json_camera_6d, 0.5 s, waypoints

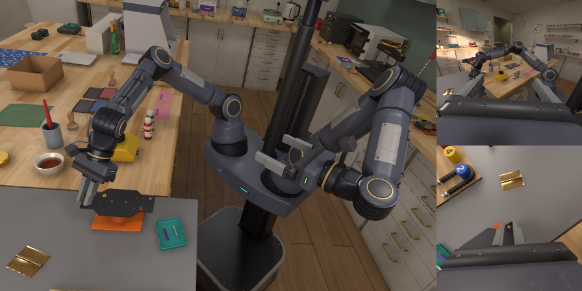R -367 146 758, -36 92 13, -87 -38 30, 15. L 132 6 640, -74 -42 52, 66 -34 67, 110. Camera 702, 14 -80 -59
{"right": {"position": [-0.367, 0.146, 0.758], "rotation": [-0.332, 0.008, -0.943, -0.874, -0.380, 0.304], "gripper": 0.015}, "left": {"position": [0.132, 0.006, 0.640], "rotation": [0.110, -0.840, -0.531, 0.659, -0.338, 0.671], "gripper": 0.110}}

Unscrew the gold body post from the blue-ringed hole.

{"right": {"position": [-0.367, 0.146, 0.756], "rotation": [-0.778, -0.429, -0.458, -0.134, -0.600, 0.789], "gripper": 0.015}, "left": {"position": [0.133, 0.006, 0.640], "rotation": [0.110, -0.841, -0.530, 0.659, -0.338, 0.672], "gripper": 0.110}}
